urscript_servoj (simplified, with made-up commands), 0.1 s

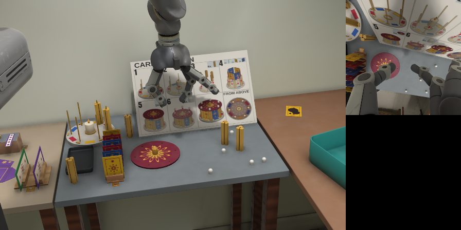R joints 32 69 10 77 -23 37 40, 644 -273 142, 7 1 -100, 39 -92 2, 39, tips 0 -32 176, 30 121 160, 0 30 178, -30 124 157. Torso joints 907. Camera -506 -407 688, 88 11 -46, 9 -99 -6
servoj([0.5670, 1.2030, 0.1732, 1.3466, -0.3968, 0.6451, 0.6902])
rq_move(190)
set_thumb([0.000, -0.032, 0.176])
set_index([0.030, 0.121, 0.160])
set_middle([0.000, 0.030, 0.178])
set_ring([-0.030, 0.124, 0.157])
set_torso([0.907])

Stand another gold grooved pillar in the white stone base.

servoj([0.7266, 1.2671, 0.2844, 1.2451, -0.5152, 0.7377, 0.2968])
rq_move(189)
set_index([0.030, 0.124, 0.157])
